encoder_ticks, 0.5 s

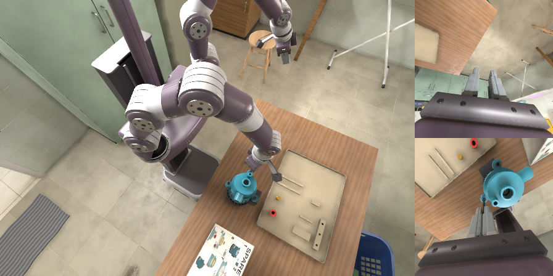R joints -23 23 24 97 0 35 -134, 419 -34 281, 1 0 -100, -39 -92 -1, 5. L joints 42 -8 20 123 -1 20 -20, 328 430 420, 32 30 -90, -38 91 16, 24. Torso joints 815. Base. Camera 395 -318 1004, -25 37 -89, 86 51 -3
1784,2315,2319,3157,2050,2443,522,5,2523,1954,2270,3444,2038,2276,1820,24,815,0,0,2048

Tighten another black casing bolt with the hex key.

1784,2328,2328,3154,2050,2426,603,0,2523,1954,2270,3444,2037,2276,1821,24,815,0,0,2048
